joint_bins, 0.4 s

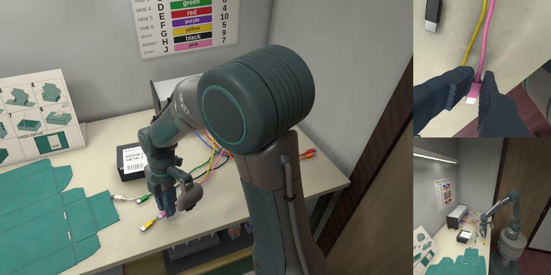R joints -27 14 124 7 49 -102, 366 195 45, -16 2 -99, -82 -56 12, 12. Torso joints 35. Base. Camera -94 175 724, 73 -15 -67, -22 -97 -2

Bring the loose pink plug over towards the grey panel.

131 124 125 128 134 133 19 128 128 128 128
